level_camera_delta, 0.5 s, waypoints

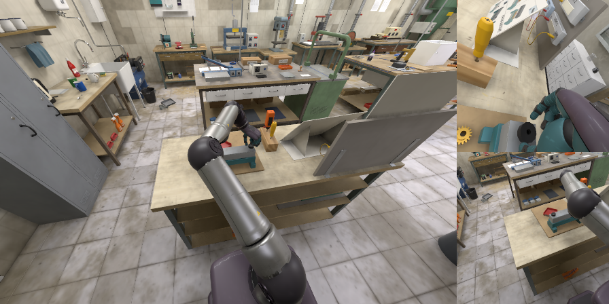R 130 550 634, -1 100 2, 98 1 -19, 25, tips 15 19 124, 15 74 125, 6 43 74, -10 40 66, -22 39 59. Base. Camera 708, 0 69 72, 100 0 0

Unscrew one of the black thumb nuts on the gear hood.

R499507498498557500493t500503500i500493500m500500500r500500500l500500500 B500500500
